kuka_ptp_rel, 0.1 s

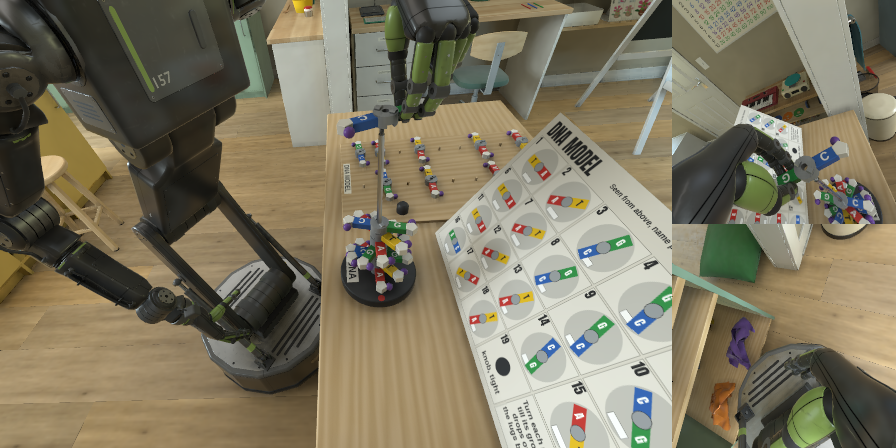R joints -34 18 -16 75 69 -20 39, 121 -144 545, 10 87 -48, 43 -47 -77, 96, tips 15 -12 123, 21 106 124, 4 106 125, -13 107 122, -28 104 102. L joints 114 31 -100 100 93 -53 37, 497 6 1141, -4 -9 -100, -79 61 -3, 11, tips 15 -34 124, 23 -59 126, 6 -60 125, -11 -43 56, -22 -41 51. Torso joints 461. Base. Camera 620 -331 1307, -41 57 -71, 85 52 -8

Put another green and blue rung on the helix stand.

L: PTP_REL {A1 -0.04, A2 0.42, A3 -0.09, A4 0.71, A5 -0.40, A6 0.23, A7 0.74}
L: GRIP(0.0)
